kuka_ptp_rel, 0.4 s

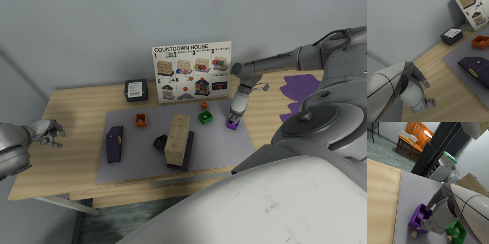R joints 35 80 -72 86 125 -67 -128, 388 -534 60, 2 1 -100, -51 86 0, 14, tips 15 29 134, 17 72 135, 7 47 72, -11 45 64. L joints 62 56 -93 101 31 -36 67, 673 193 142, 0 0 -100, -91 42 0, 18, tips 15 -27 134, 16 -75 135, 7 -47 80, -11 -43 71. Torso joints 870. Base. Head -33 55. Camera 116 -41 757, 47 -31 -82, -55 -84 0

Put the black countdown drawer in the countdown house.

R: PTP_REL {A1 -0.01, A2 -0.04, A3 0.01, A4 -0.10, A5 0.02, A6 -0.04, A7 -0.07}
R: GRIP(15.6)
L: PTP_REL {A1 1.43, A2 -1.56, A3 -1.52, A4 0.52, A5 1.06, A6 1.65, A7 -2.60}
